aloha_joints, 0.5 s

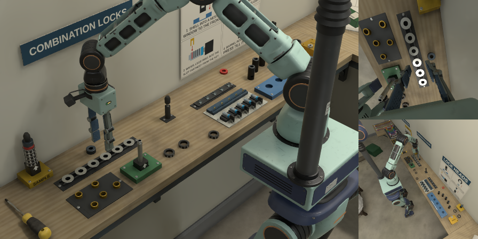R joints -22 46 18 88 -17 50 -44, 490 315 76, -1 0 -100, 100 0 -1, 49. Torso joints 417. Base. Camera -614 1102 1154, 56 -57 -60, -71 -71 0
[-0.390, 0.799, 0.311, 1.530, -0.293, 0.866, -0.768, 0.35, 0.417, 0.000, 0.000, 0.000]

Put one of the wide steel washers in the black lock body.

[-0.408, 0.867, 0.289, 1.551, -0.316, 0.777, -0.744, 0.35, 0.417, 0.000, 0.000, 0.000]
